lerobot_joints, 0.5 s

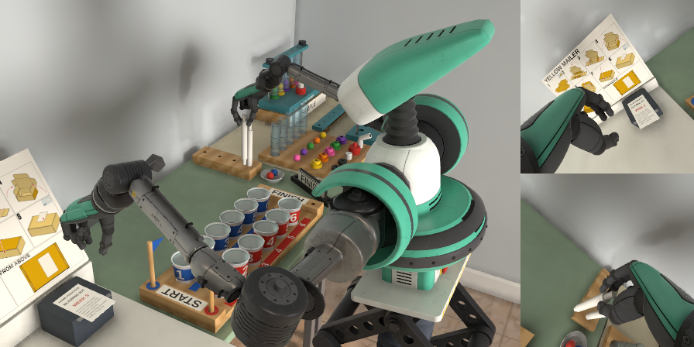R joints 68 52 -40 73 62 -70 3, 649 -389 217, 1 0 -100, 99 10 1, 13, tips 15 33 124, 24 61 125, 6 61 126, -10 41 61, -22 40 55. L joints 91 92 -67 108 83 -68 19, 491 434 312, 5 0 -100, -100 -1 -5, 28, tips 15 -25 124, 24 -68 125, 6 -69 125, -10 -40 66, -21 -39 59. Torso joints 239. Base. Camera -240 1103 998, 42 -76 -49, -87 -50 2
{"right_j1.pos": 68.1, "right_j2.pos": 52.1, "right_j3.pos": -40.1, "right_j4.pos": 73.4, "right_j5.pos": 62.2, "right_j6.pos": -70.4, "right_j7.pos": 3.4, "right_grip.pos": 14, "right_thumb_x.pos": 15.4, "right_thumb_y.pos": 33.1, "right_thumb_z.pos": 123.9, "right_index_x.pos": 24.0, "right_index_y.pos": 61.0, "right_index_z.pos": 124.8, "right_middle_x.pos": 6.1, "right_middle_y.pos": 61.2, "right_middle_z.pos": 125.6, "right_ring_x.pos": -10.0, "right_ring_y.pos": 41.4, "right_ring_z.pos": 60.9, "right_little_x.pos": -21.5, "right_little_y.pos": 40.2, "right_little_z.pos": 55.2, "left_j1.pos": 91.4, "left_j2.pos": 91.6, "left_j3.pos": -66.6, "left_j4.pos": 108.2, "left_j5.pos": 83.1, "left_j6.pos": -68.2, "left_j7.pos": 18.8, "left_grip.pos": 29, "left_thumb_x.pos": 14.9, "left_thumb_y.pos": -25.2, "left_thumb_z.pos": 124.4, "left_index_x.pos": 23.7, "left_index_y.pos": -68.2, "left_index_z.pos": 125.2, "left_middle_x.pos": 6.0, "left_middle_y.pos": -68.5, "left_middle_z.pos": 125.4, "left_ring_x.pos": -9.8, "left_ring_y.pos": -40.2, "left_ring_z.pos": 65.9, "left_little_x.pos": -21.4, "left_little_y.pos": -39.2, "left_little_z.pos": 59.2, "t1.pos": 238.5, "forward.pos": 0.0, "left.pos": 0.0, "turn_left.pos": 0.0}

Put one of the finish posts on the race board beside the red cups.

{"right_j1.pos": 59.2, "right_j2.pos": 60.2, "right_j3.pos": -35.1, "right_j4.pos": 86.8, "right_j5.pos": 78.6, "right_j6.pos": -71.6, "right_j7.pos": -13.9, "right_grip.pos": 0, "right_thumb_x.pos": 15.3, "right_thumb_y.pos": 36.3, "right_thumb_z.pos": 122.9, "right_index_x.pos": 23.7, "right_index_y.pos": 60.2, "right_index_z.pos": 124.8, "right_middle_x.pos": 6.0, "right_middle_y.pos": 58.7, "right_middle_z.pos": 124.0, "right_ring_x.pos": -10.4, "right_ring_y.pos": 41.5, "right_ring_z.pos": 61.2, "right_little_x.pos": -21.2, "right_little_y.pos": 40.2, "right_little_z.pos": 55.1, "left_j1.pos": 91.4, "left_j2.pos": 91.6, "left_j3.pos": -66.7, "left_j4.pos": 108.3, "left_j5.pos": 83.0, "left_j6.pos": -68.1, "left_j7.pos": 18.8, "left_grip.pos": 29, "left_thumb_x.pos": 15.0, "left_thumb_y.pos": -25.1, "left_thumb_z.pos": 124.4, "left_index_x.pos": 23.7, "left_index_y.pos": -68.2, "left_index_z.pos": 125.2, "left_middle_x.pos": 5.9, "left_middle_y.pos": -68.6, "left_middle_z.pos": 125.4, "left_ring_x.pos": -9.8, "left_ring_y.pos": -40.5, "left_ring_z.pos": 65.2, "left_little_x.pos": -21.6, "left_little_y.pos": -39.7, "left_little_z.pos": 58.4, "t1.pos": 238.5, "forward.pos": 0.0, "left.pos": 0.0, "turn_left.pos": 0.0}
